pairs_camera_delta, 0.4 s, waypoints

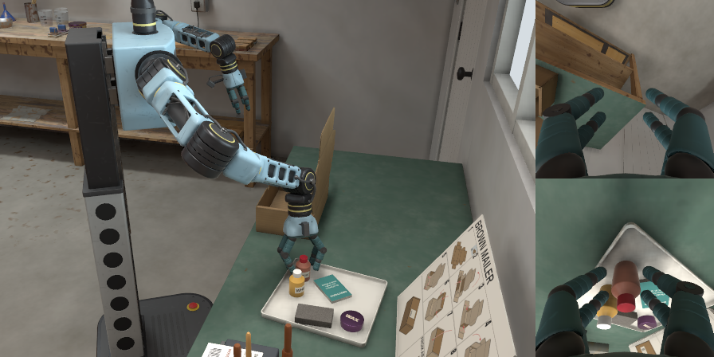R 88 220 1354, 6 98 20, 97 -10 22, 45, tips 18 -30 131, 19 31 131, -19 30 131, -19 -30 131. L -96 -261 1896, 25 84 49, -25 -43 87, 52, tips 19 34 131, 19 -34 131, -19 -34 131, -19 34 131. Base. Camera 1619, 1 -89 -46

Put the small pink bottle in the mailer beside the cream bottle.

R: position x=+0 y=+2 z=+1 rotation rx=+0.1 ry=+0.0 rz=-0.2 grip=-1 thumb thumb_x=+0 thumb_y=+2 thumb_z=+0 index index_x=+0 index_y=-2 index_z=+0 middle middle_x=+0 middle_y=-3 middle_z=+0 ring ring_x=+0 ring_y=+2 ring_z=+0 | L: position x=+0 y=+0 z=+0 grip=+1 thumb thumb_x=+0 thumb_y=+0 thumb_z=+0 index index_x=+0 index_y=-1 index_z=+0 middle middle_x=+0 middle_y=+0 middle_z=+0 ring ring_x=+0 ring_y=+0 ring_z=+0 | base forward=+0 left=+0 turn_left=+0.0
